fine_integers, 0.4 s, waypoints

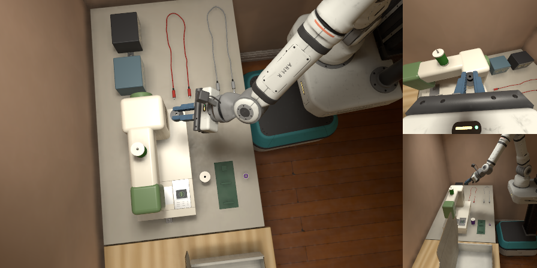R 597 168 1098, 79 -21 -58, -25 -97 1, 15. Camera 577 390 1968, -4 -17 -98, -98 19 0
59730,16834,109781,26680,-3271,13705,1466

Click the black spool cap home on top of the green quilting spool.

67333,24064,112778,27473,-1105,14217,722
